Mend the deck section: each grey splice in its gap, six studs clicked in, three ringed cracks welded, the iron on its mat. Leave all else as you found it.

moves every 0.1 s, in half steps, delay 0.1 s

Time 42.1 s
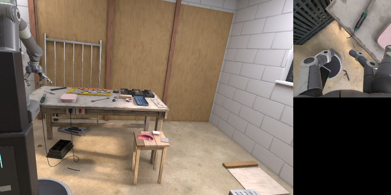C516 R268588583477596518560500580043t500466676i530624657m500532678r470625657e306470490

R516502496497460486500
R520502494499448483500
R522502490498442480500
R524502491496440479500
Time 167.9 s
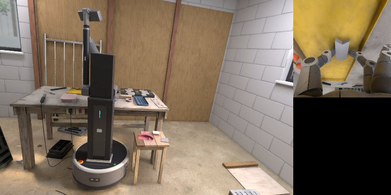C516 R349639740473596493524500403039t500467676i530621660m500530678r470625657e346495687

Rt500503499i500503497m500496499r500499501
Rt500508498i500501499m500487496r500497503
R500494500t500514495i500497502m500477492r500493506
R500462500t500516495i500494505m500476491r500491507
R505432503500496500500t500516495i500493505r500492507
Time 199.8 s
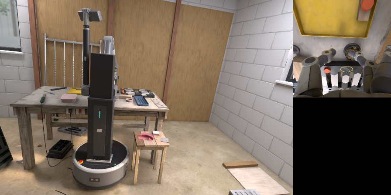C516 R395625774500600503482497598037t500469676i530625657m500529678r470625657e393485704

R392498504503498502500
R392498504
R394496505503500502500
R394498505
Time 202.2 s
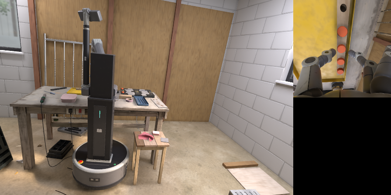C516 R332630778499600508481492598037t500469676i530625657m500529678r470625657e362496704

R502524501t500504500m500497500
R503512499m500496500
R500504500t500505500m500496500
Rt500504500m500496500
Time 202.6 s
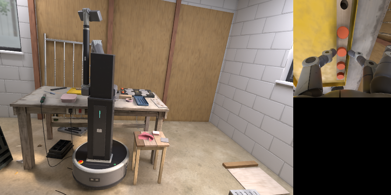C516 R332636778499600508481492598033t500471676i530625657m500527678r470625657e361498707

Rt500501500m500496500
Rt500503499m500495499r500499501
Rt500510497i500497503m500485495r500494505
R500502500t500517494i500493506m500475490r500493506
R500512500t500519493i500493506m500473489r500493506
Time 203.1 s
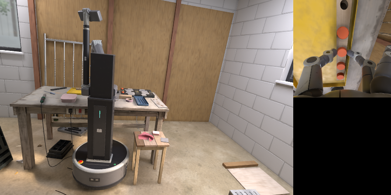C516 R332636778499600508481492598028t500473676i530624658m500524678r470624658e361498707

R502518501t500519493i500492506m500473489r500492506
R502508501i500492506r500492506
R502492501i500492506r500492506
R505460503i500492505r500492505
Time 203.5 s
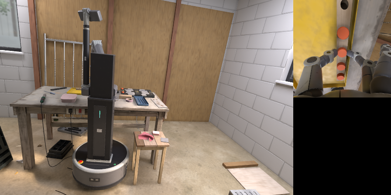C516 R332636778499600508481492598025t500475675i530615665m500523677r470614665e361499707

R516432505i500492505r500492505
R546434514i500493504r500492505
R577458524i500493504r500492504
R593482531
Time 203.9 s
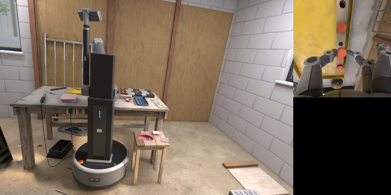C516 R337625779499600508481492598025t500475675i530606671m500523677r470605671e366493703

R598494532i500495503r500496502
R599498530i500496502r500495502
R601498531
R602500532
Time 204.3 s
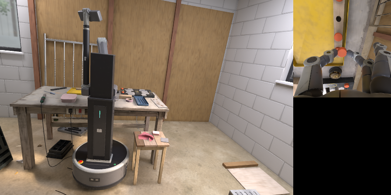C516 R358623786499600508481492598025t500475675i530600675m500523677r470598675e376491706

R601500531
R601500531i500498500
R600498533
R600498533i500498501
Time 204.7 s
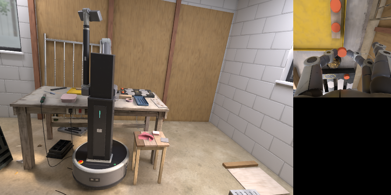C516 R381623793499600508481492598025t500475675i530597675m500523677r470595676e386491711

R599500530
R599500530
R601500531
R601498531
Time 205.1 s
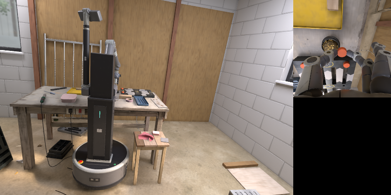C516 R403623799499600508481492598025t500475675i530596676m500523677r470595676e396494716

R600500533
R600498533e539524524
R601500531
R599500530
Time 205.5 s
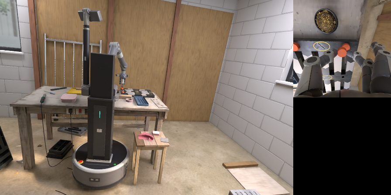C516 R425622806499600507481493598025t500475675i530595676m500523677r470595676e406499721

R601500531
R601498531
R600498533
R600500533
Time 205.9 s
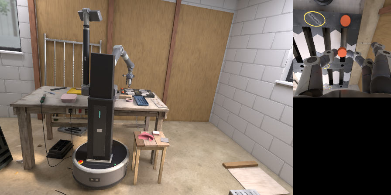C516 R447622813498600507481493598025t500475675i530595676m500523677r470595676e417507727

R594504530
R574518522
R549530516
R521524508
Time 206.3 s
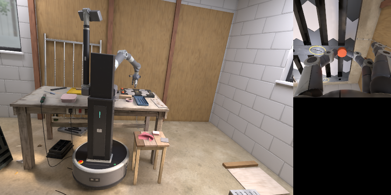C516 R467624819498600507481493598025t500475675i530595676m500523677r470595676e428518732

R506508501
hold
hold
hold
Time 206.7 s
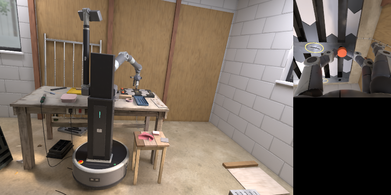C516 R470627820499600508481492598025t500475675i530595676m500523677r470595676e430521733

hold
hold
R500508500
R503516499
R503518499
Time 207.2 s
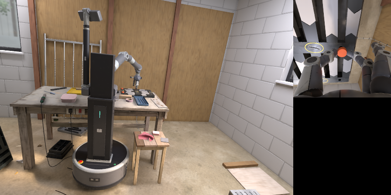C516 R470627820499600508481492598025t500475675i530595676m500523677r470595676e430521733

R500514500
R498510499
R498510499
hold
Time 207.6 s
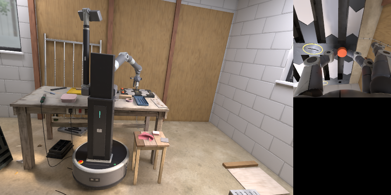C516 R471630820499600508481492598025t500475675i530595676m500523677r470595676e431523733

hold
hold
Rt500509497m500485495
Rt500501500m500499500
Rt500498500m500501500
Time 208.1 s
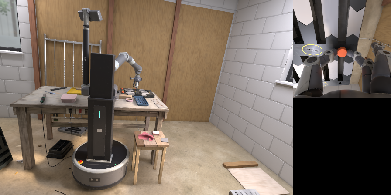C516 R471631820499600508481492598026t500475675i530595676m500524678r470595676e431523733

R500500500t500497500m500502500
R500498500t500497500m500502500
R502496501t500497500
R500486504491500499500
R497478512485500498500i500512493m500502500r500512494
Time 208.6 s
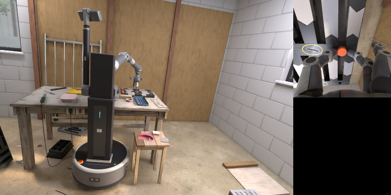C516 R471631820499600508481492598032t500471675i530595676m500527678r470595676e431523733

R491482537488500497500t500498500i500517491r500520489
R488492554i500519489r500522486
R490514539i500516489m500501500r500516489
R496530514t500499501i500508494r500512491
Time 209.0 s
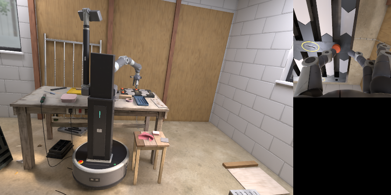C516 R469627827500600500481500598036t500469675i530611668m500529678r470612667e430535739

R500522500i500505496
Ri500505496
Ri500505496r500501499
R499518502t500498502i500505496
